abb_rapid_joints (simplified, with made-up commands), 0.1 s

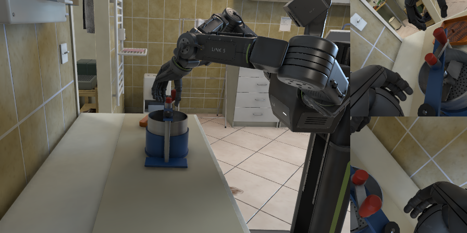R joints 136 28 -124 106 92 -50 61, 535 -59 1032, 2 0 -100, 96 28 2, 41, tips 12 13 104, 18 66 105, 3 66 105, -10 66 102, -23 68 92. L joints 125 49 -113 102 111 -52 2, 533 144 1035, 0 0 -100, -69 73 0, 45, tips 14 -11 104, 18 -69 105, 3 -68 105, -10 -68 102, -23 -70 92. Torso joints 625. Base. Camera 538 997 1275, -3 -95 -32, -100 1 4
T_ROB_R: MoveAbsJ [135.6,28.1,-124.0,106.5,92.0,-50.0,61.4], v10, fine, tool0;
T_ROB_R: g_MoveTo 40.9;
T_ROB_R: Set_thumb [11.9,12.5,104.1];
T_ROB_R: Set_index [17.5,65.6,105.0];
T_ROB_R: Set_middle [3.3,66.4,104.9];
T_ROB_R: Set_ring [-10.4,66.3,102.0];
T_ROB_R: Set_little [-22.8,67.6,92.0];
T_ROB_L: MoveAbsJ [125.2,48.8,-113.4,102.1,111.3,-52.4,2.4], v10, fine, tool0;
T_ROB_L: g_MoveTo 44.8;
T_ROB_L: Set_thumb [14.0,-11.3,104.5];
T_ROB_L: Set_index [17.7,-69.2,105.3];
T_ROB_L: Set_middle [2.9,-68.3,105.1];
T_ROB_L: Set_ring [-10.4,-67.8,102.2];
T_ROB_L: Set_little [-23.4,-69.6,91.6];
Set_torso [625.2];
Set_base [0.0,0.0,0.0];

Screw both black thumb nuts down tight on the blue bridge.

T_ROB_R: MoveAbsJ [141.5,27.8,-123.4,107.2,96.3,-56.3,66.3], v300, fine, tool0;
T_ROB_R: g_MoveTo 54.5;
T_ROB_R: Set_thumb [12.8,5.7,104.1];
T_ROB_R: Set_index [17.5,73.5,105.1];
T_ROB_R: Set_middle [3.2,73.5,105.0];
T_ROB_R: Set_ring [-10.4,74.0,102.0];
T_ROB_R: Set_little [-22.8,73.4,92.0];
T_ROB_L: MoveAbsJ [132.9,50.6,-114.4,105.9,109.0,-56.6,14.4], v400, fine, tool0;
T_ROB_L: g_MoveTo 54.6;
T_ROB_L: Set_thumb [12.9,-5.7,104.3];
T_ROB_L: Set_index [18.0,-73.3,105.1];
T_ROB_L: Set_middle [3.0,-73.3,104.9];
T_ROB_L: Set_ring [-10.4,-74.0,102.1];
T_ROB_L: Set_little [-23.3,-75.4,91.4];
